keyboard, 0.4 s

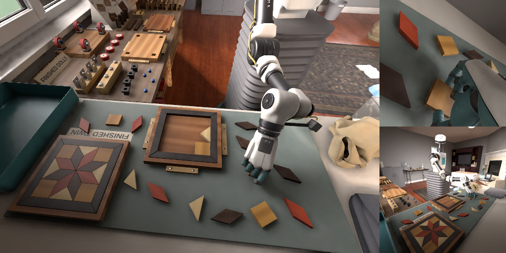R 220 527 253, 1 100 0, -37 1 -93, 29, tips 16 17 107, 16 77 108, 6 43 74, -10 40 66, -21 39 60. Base. Camera 538, 1 77 64, 100 -1 0

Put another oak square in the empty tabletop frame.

> x16 thumb 1 11 -3 index 2 -12 -4 middle 0 -1 -2 ring 0 0 -3 little 1 0 -3
